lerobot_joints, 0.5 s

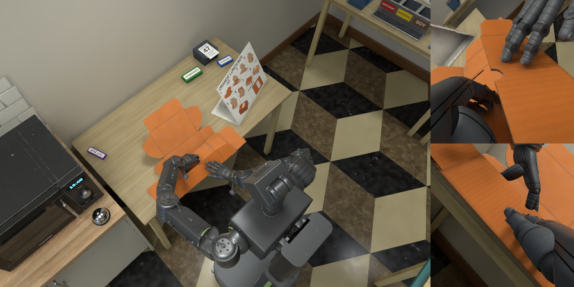R joints 14 41 -63 120 -20 -60 69, 419 -96 771, 31 5 -95, 93 19 32, 30, tips 47 87 62, 22 122 80, 4 137 74, -15 125 76, -34 104 70. L joints 78 10 -115 57 -44 37 113, 553 -32 792, 1 -3 -100, -5 100 -3, 81, tips 13 12 102, 18 -89 104, 3 -93 104, -11 -90 102, -23 -87 86. Torso joints 720. Base. Camera -106 399 2437, 36 -33 -87, -70 -71 -2
{"right_j1.pos": 14.5, "right_j2.pos": 41.5, "right_j3.pos": -63.3, "right_j4.pos": 119.9, "right_j5.pos": -19.8, "right_j6.pos": -60.2, "right_j7.pos": 69.1, "right_grip.pos": 37, "right_thumb_x.pos": 46.7, "right_thumb_y.pos": 87.1, "right_thumb_z.pos": 62.4, "right_index_x.pos": 22.5, "right_index_y.pos": 121.8, "right_index_z.pos": 79.9, "right_middle_x.pos": 3.6, "right_middle_y.pos": 136.8, "right_middle_z.pos": 74.3, "right_ring_x.pos": -15.0, "right_ring_y.pos": 125.3, "right_ring_z.pos": 76.1, "right_little_x.pos": -33.6, "right_little_y.pos": 104.3, "right_little_z.pos": 70.5, "left_j1.pos": 78.0, "left_j2.pos": 10.5, "left_j3.pos": -114.8, "left_j4.pos": 56.9, "left_j5.pos": -44.5, "left_j6.pos": 36.7, "left_j7.pos": 112.5, "left_grip.pos": 100, "left_thumb_x.pos": 12.7, "left_thumb_y.pos": 12.5, "left_thumb_z.pos": 102.4, "left_index_x.pos": 17.5, "left_index_y.pos": -89.1, "left_index_z.pos": 104.0, "left_middle_x.pos": 2.7, "left_middle_y.pos": -92.8, "left_middle_z.pos": 103.9, "left_ring_x.pos": -10.9, "left_ring_y.pos": -90.4, "left_ring_z.pos": 102.1, "left_little_x.pos": -23.2, "left_little_y.pos": -87.0, "left_little_z.pos": 86.2, "t1.pos": 719.8, "forward.pos": 0.0, "left.pos": 0.0, "turn_left.pos": 0.0}

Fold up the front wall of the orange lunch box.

{"right_j1.pos": -0.2, "right_j2.pos": 55.3, "right_j3.pos": -65.1, "right_j4.pos": 135.5, "right_j5.pos": -32.8, "right_j6.pos": -66.0, "right_j7.pos": 80.0, "right_grip.pos": 29, "right_thumb_x.pos": 46.7, "right_thumb_y.pos": 87.0, "right_thumb_z.pos": 62.4, "right_index_x.pos": 22.5, "right_index_y.pos": 119.9, "right_index_z.pos": 82.4, "right_middle_x.pos": 3.0, "right_middle_y.pos": 126.4, "right_middle_z.pos": 88.5, "right_ring_x.pos": -14.7, "right_ring_y.pos": 121.1, "right_ring_z.pos": 82.3, "right_little_x.pos": -33.6, "right_little_y.pos": 104.2, "right_little_z.pos": 70.8, "left_j1.pos": 77.7, "left_j2.pos": 9.6, "left_j3.pos": -115.6, "left_j4.pos": 55.7, "left_j5.pos": -44.8, "left_j6.pos": 37.4, "left_j7.pos": 112.9, "left_grip.pos": 93, "left_thumb_x.pos": 13.3, "left_thumb_y.pos": 7.2, "left_thumb_z.pos": 104.7, "left_index_x.pos": 17.5, "left_index_y.pos": -89.1, "left_index_z.pos": 104.0, "left_middle_x.pos": 5.5, "left_middle_y.pos": -81.5, "left_middle_z.pos": 107.3, "left_ring_x.pos": -10.9, "left_ring_y.pos": -90.3, "left_ring_z.pos": 102.2, "left_little_x.pos": -23.4, "left_little_y.pos": -88.4, "left_little_z.pos": 86.0, "t1.pos": 719.7, "forward.pos": 0.3, "left.pos": 0.0, "turn_left.pos": 0.0}
